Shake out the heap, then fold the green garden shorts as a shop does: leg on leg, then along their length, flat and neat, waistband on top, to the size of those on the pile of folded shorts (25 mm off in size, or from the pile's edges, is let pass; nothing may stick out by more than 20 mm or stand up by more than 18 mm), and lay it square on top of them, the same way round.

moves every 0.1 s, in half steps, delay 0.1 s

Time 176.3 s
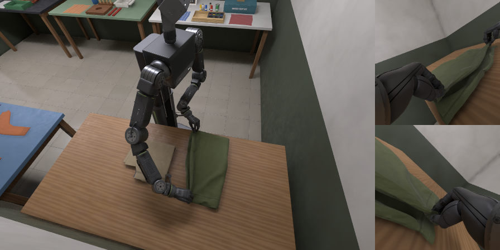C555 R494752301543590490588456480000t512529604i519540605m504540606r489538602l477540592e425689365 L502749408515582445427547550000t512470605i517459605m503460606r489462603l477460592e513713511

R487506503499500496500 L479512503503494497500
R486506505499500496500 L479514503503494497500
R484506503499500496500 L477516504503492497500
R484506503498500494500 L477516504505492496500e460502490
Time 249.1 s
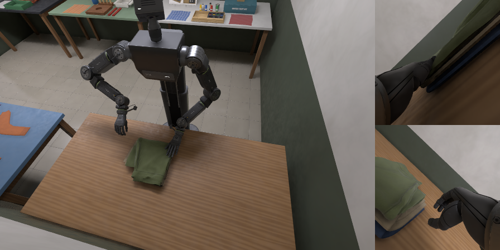C555 R389729395500594466492466406025t513521605i517559605m503558605r490559602l477561592e333674477 L464764377483586453527550582025t548413562i523380582m504371586r485378582l466397571e533708459

Li500500498
Li500500497
Li500499496m499501501
Li500498494
hold
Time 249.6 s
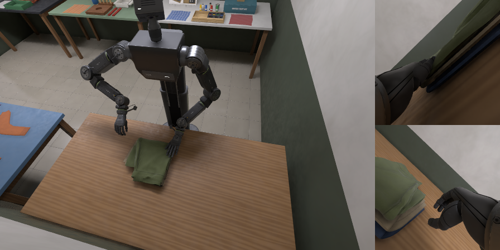C555 R389729395500594466492466406025t513521605i517559605m503558605r490559602l477561592e333674477 L464764377483587453527550582025t546413562i523380580m504371586r485378582l466397571e533708458

Li500498499
L502500499500500500500i500501504m500502502
L500498500t502502501i500502505
L501494502500500497500
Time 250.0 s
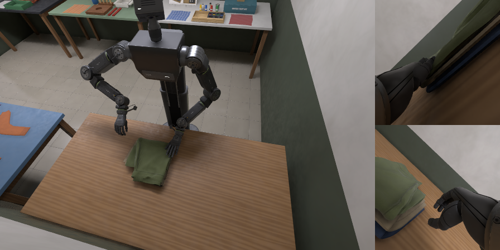C555 R389729395500594466492466406025t513521605i517559605m503558605r490559602l477561592e333674477 L464764377483587453527550582026t547413563i523377577m503371586r485378582l466397571e533708458

L501482502t500501501m500501501
L501464502t498500501i500501501
L501450502
L500444503499502498500t499499500m500499499
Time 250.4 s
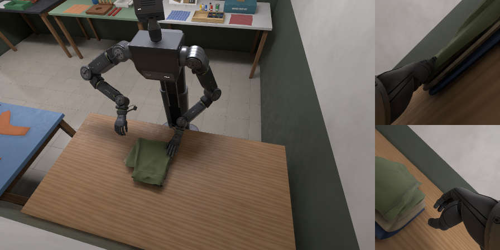C555 R389729395500594466492466406025t513521605i517559605m503558605r490559602l477561592e333674477 L464760377484587453528550582025t546414564i523380581m503373587r485378582l466397571e535707458

L500452503t501499499
L501464502t500499499
L501478502t500499499
hold
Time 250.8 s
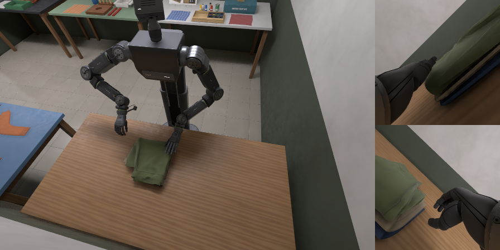C555 R389729395500594466492466406025t513521605i517559605m503558605r490559602l477561592e333674477 L463753377484587453529550582025t546413563i523380581m503372586r485378582l466397571e538706458

hold
hold
R506500498503500500500t500499500i500501500m500501500r500501500l500501500 L502498499500502500500t501500500
R512498492t500493500i500506500m500506500r500507500l500506500 L500498494500504500500
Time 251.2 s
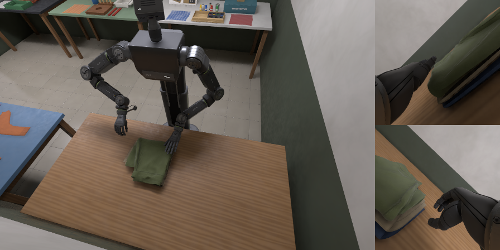C555 R389729395500594466492466406025t513521605i517559605m503559605r490559602l477561592e333674476 L464751377484587453529550582024t547413562i523380581m503372586r485378582l466397571e538705457

R523498480506500500500t500488500i500512500m500512500r500512500l500511500 L499496487500508500500
R533498468508502501500l500508500 L500496482500514500500
R544498456511502498500 L500494476500518500500t499500500
R551498452513502499500l500503500 L499494472502522499500
